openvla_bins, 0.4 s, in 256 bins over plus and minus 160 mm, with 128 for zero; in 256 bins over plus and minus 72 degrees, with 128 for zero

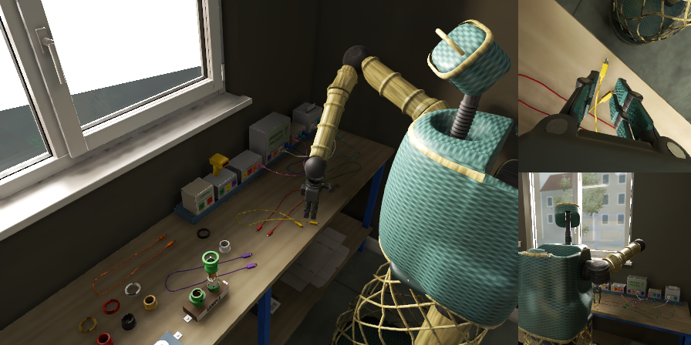R 220 167 1608, 0 80 59, -27 57 -78, 30. Camera 1162, 1 -81 -59

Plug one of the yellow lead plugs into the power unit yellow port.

131 152 151 128 125 126 68
